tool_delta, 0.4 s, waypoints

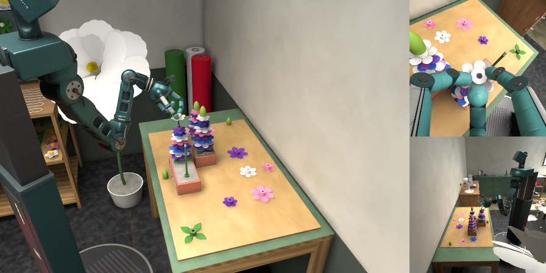R -125 690 1212, 58 66 -48, -74 18 -64, 24, tips 0 -18 143, 18 11 157, 19 -11 99. Base. Camera 1731, -1 55 84, 100 1 0

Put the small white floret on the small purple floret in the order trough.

R498500503500498501485t500503498i494497498m500500500 B500500500
